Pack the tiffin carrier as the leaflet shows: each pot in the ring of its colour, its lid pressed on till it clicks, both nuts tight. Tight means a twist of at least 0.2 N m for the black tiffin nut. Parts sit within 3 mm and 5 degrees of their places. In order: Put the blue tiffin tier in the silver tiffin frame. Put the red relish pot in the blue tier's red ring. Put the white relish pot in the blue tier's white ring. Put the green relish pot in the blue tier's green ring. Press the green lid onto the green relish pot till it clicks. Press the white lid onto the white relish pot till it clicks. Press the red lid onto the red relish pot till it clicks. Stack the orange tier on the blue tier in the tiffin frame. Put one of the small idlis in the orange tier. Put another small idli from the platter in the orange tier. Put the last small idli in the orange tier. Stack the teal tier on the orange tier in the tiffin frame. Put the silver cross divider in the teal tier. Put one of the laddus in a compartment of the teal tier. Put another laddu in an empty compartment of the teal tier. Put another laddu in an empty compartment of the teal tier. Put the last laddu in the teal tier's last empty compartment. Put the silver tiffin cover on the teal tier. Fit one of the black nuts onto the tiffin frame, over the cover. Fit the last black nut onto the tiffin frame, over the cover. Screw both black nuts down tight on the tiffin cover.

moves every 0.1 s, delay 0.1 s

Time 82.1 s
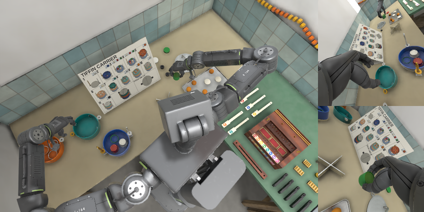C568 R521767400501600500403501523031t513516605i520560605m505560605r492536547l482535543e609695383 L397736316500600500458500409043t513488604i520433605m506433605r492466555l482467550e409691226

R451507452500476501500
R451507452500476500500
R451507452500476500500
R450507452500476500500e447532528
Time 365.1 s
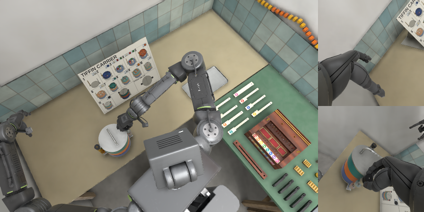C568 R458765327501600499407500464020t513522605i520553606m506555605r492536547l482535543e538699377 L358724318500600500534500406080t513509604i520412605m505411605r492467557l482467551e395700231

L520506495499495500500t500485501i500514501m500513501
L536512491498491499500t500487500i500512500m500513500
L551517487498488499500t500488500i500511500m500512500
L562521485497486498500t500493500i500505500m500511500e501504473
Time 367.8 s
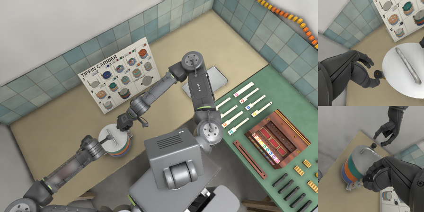C568 R459765327501600499407500464020t513522604i520553606m505555605r492536547l482535543e538699377 L424756303510599492577488437040t512487604i520434606m505434605r492466556l482467550e396687232

hold
L501504499e500500502
L500510498e500499503
L500515498e500498505
L500518498e500500506
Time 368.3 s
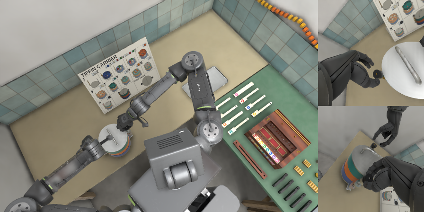C568 R459765327501600499407500464020t513522604i520553606m505555605r492536547l482535543e538699377 L424759303510599492577488437040t512487604i520434606m505434605r492466556l482467550e396687233

L500517498
Rt502513497 L500514499
L501509499
hold
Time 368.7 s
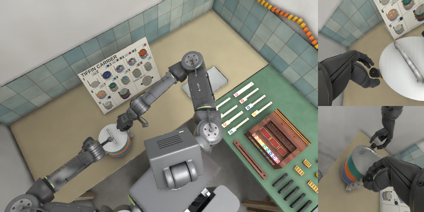C568 R459765327501600499407500464020t513522604i520553606m505555605r492536547l482535543e538699377 L423764302510599492577488437040t512487604i520434606m505434605r492466556l482467550e396688234

hold
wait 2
Lt500495500i500506500m500505500
hold
Lt500495500i500506500m500505500
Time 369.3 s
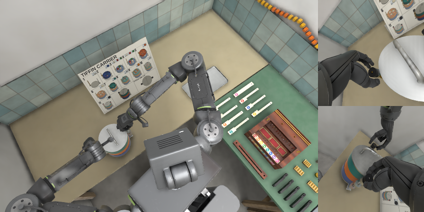C568 R459765327501600499407500464020t513522604i520553606m505555605r492536547l482535543e538699377 L424764302510599492577488437035t512484605i520438606m505437605r492466556l482467550e396688234

Lt500496500i500506500m500505500
Lt500496500i500506500m500505500
Lt500496500i500506500m500505500
Lt500496500i500502500m500501500
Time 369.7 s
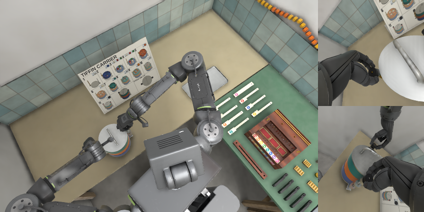C568 R459765327501600499407500464020t513522604i520553606m505555605r492536547l482535543e538699377 L423764302510599492577488437024t513479605i520444606m505442606r492466556l482467550e396688234

Lt500498499i500503499m500501499
Lt501494498i499505498m500503498r500500499l501500499
Lt501490497i499507498m500506498r500500497l501500498
R502500500501501500500 L501499499500502500500t501488497i499508498m500506498
R502499501501502501500 L501499499500508500500l501500498
R502499501502505501500 L501499500500516501500r500500498l500500498
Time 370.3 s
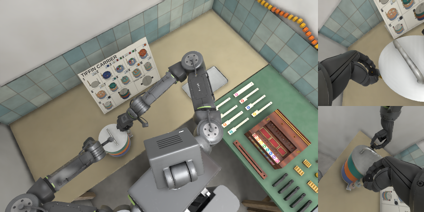C568 R459764327501600499407500465020t513522604i520553606m505555605r492536547l482535543e538699377 L423764302510599492576488437020t513478604i521446606m505444605r492466553l483467548e396688234

R502499501501507500500 L501499500500524501500r500500498
R501499501501510500500 L501499500500532500500r500500498l500500498
R501499501500512500500 L501499500500539500500
R501500501500513500500 L501499500500544500500i498507498r500500498l500499498e500499476
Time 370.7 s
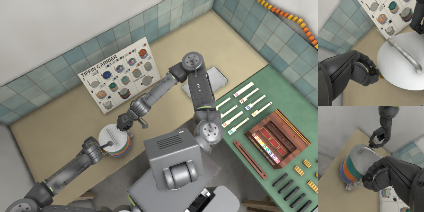C568 R459764327500600500404500472020t514522604i521554606m505555605r492536547l482535543e539700377 L423764302507599490556488418020t513478604i521446606m505444605r492466551l482467546e396687228

R501500501500514500500 L501499500500546500500e500501478
R501500500500514500500 L501499500500547500500e500502482
R502499500500514500500 L501499500501547500500r500499498l500499498e500503486
R502500500500514500500 L501499500501546500500e500502493
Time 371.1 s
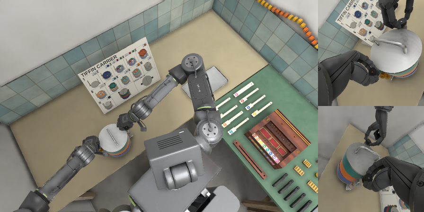C568 R459764327500600500401500487020t514522604i521554606m505554605r492536547l482535543e538703377 L423764302500599487508487401020t514478604i520445606m505444605r492466549l482466544e396688222

R501499500501513501500 L501499500501543499500
R501499500501512501500 L501499500500541499500
R501499500500512500500 L501499500500540500500t498489497r500499499
R501500500500512500500t500512497 L502499500500541500500
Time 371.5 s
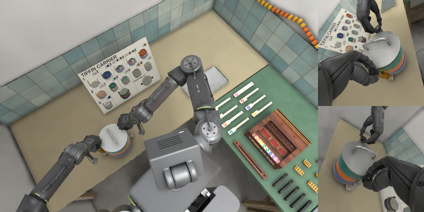C568 R459764327500600500400500502020t514522604i521554606m505554605r492536547l482535543e537706377 L423764302495599488461487409020t514478604i520445606m505444605r492465548l482465543e396688222

R501500500500513500500 L502499500500543500500
R501500500500513500500 L501499499500546499500
R501500500500514500500e491502499 L501499500500547499500
R502500500500513500500 L501499500500545499500
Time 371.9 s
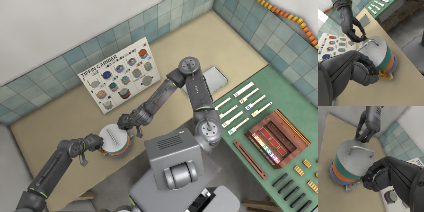C568 R459764327500600500401500516020t513522604i521554606m505554605r492536547l482535543e535707376 L423764302489599492423487438020t514477604i520445606m505444605r492464547l482465543e395692226

R502499500500512500500 L501498500500541499500
R501499500500510500500 L502498500500534500500e501505521
R501500500500508500500e493499499 L502499500500526500500
L502499500499518500500t497490498
